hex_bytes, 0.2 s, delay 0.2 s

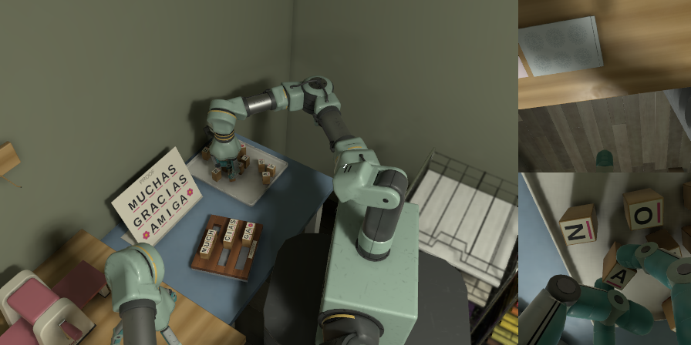R -104 1108 1038, 0 100 0, 98 0 20, 29, tips 0 27 106, 18 9 147, -17 9 147. L -203 913 412, 0 100 0, 23 0 97, 142, tips 0 82 147, 71 -41 147, -71 -41 147. Base. Camera 1161, 0 73 68, 100 0 0

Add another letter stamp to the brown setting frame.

7607CB6E98047FE71CE71800800800800800800800800800800800800800800800000800800800800800800800800800800800800
